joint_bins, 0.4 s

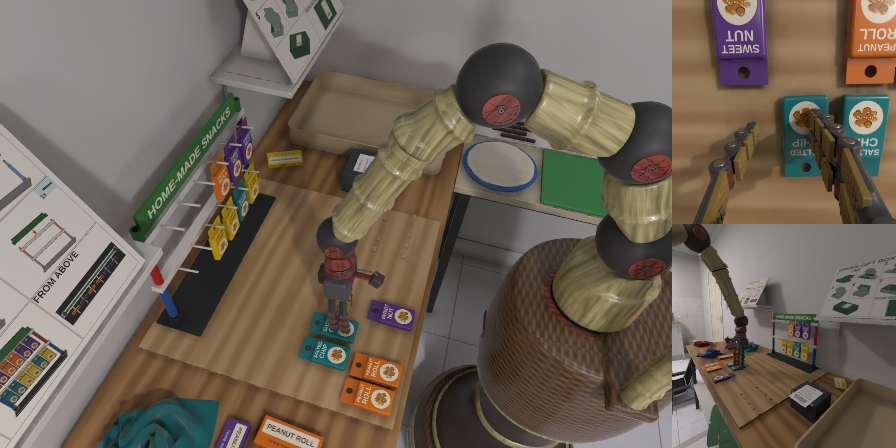R joints -8 24 38 93 2 29 6, 523 77 826, -8 0 -100, -1 100 0, 59. Torso joints 259. Base. Camera 401 651 1832, 16 -63 -76, -96 -28 2

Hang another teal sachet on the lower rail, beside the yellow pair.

124 124 126 130 128 133 132 113 128 128 128 128
